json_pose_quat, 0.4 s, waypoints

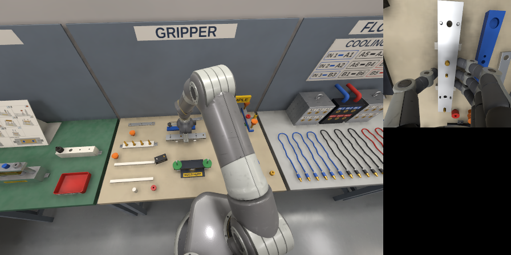R 552 298 884, 0 0 -100, 97 23 0, 37, tips 0 -32 176, 30 28 178, 0 28 178, -30 28 178. Base. Camera 13 169 1726, 59 10 -80, 17 -99 0
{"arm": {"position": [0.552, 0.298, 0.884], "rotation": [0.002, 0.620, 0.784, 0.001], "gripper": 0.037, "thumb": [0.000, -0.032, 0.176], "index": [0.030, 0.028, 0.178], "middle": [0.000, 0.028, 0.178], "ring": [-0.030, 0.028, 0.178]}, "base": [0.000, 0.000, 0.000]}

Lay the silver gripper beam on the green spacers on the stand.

{"arm": {"position": [0.552, 0.298, 0.887], "gripper": 0.019, "thumb": [0.000, -0.004, 0.165], "index": [0.030, 0.014, 0.174], "middle": [0.000, 0.013, 0.174], "ring": [-0.030, 0.014, 0.174]}}
